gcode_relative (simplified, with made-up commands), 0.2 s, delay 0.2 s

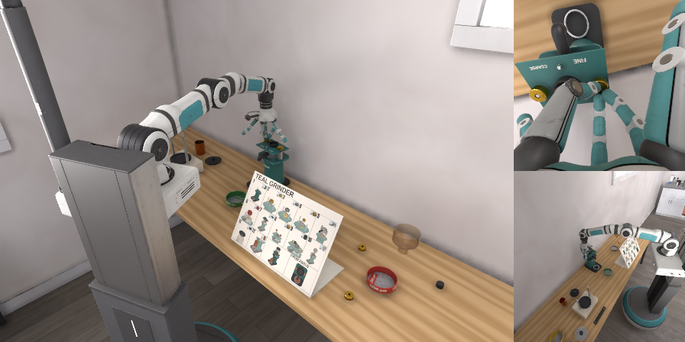R 806 -84 243, 0 0 -100, 100 -7 0, 7, tips 0 -11 147, 110 -35 132, 7 9 147, -7 9 147, -112 -37 130. Base. Camera -662 -685 983, 78 35 -51, 39 -92 -4

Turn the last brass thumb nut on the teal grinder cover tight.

G91 G1 X0.0 Y0.0 Z-7.8 A0.0 B-0.3 C8.8 S5.4
